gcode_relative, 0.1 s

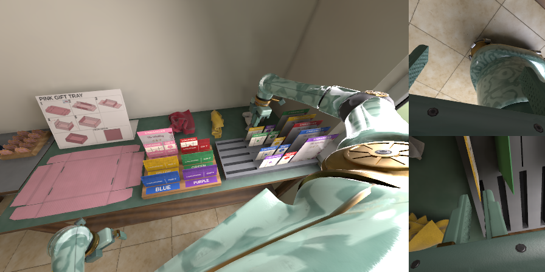R 420 -539 955, 0 1 -100, -93 37 0, 16. L 346 264 736, 0 0 -100, 0 -100 0, 110. Base. Head -32 48. Camera 113 -42 1434, 57 -35 -74, -53 -85 0

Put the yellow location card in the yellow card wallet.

T1 G91 G1 X-2.6 Y-7.1 Z-2.9 A-0.1 B0.1 C0.0 S16.0
